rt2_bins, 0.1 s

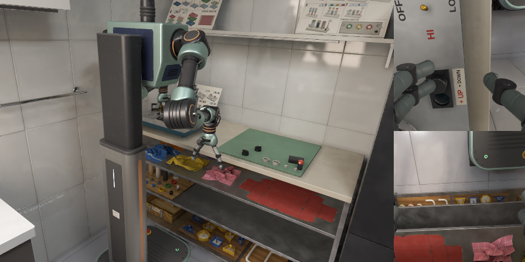R 152 -276 867, 0 0 -100, 0 100 0, 126, tips 0 -75 146, 12 74 147, -12 74 147. L 475 283 911, 1 1 -100, -99 14 -1, 52, tips 0 35 146, 12 -34 147, -12 -34 147. Base. Camera -857 -885 1446, 78 52 -34, 57 -82 5

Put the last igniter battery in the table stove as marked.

0 128 128 128 128 128 128 0 128 128 128 128 128 128 128 128 128 127 127 128 128 128 128 150 128 128 128 128 128 128 128 128 128 128 128 128
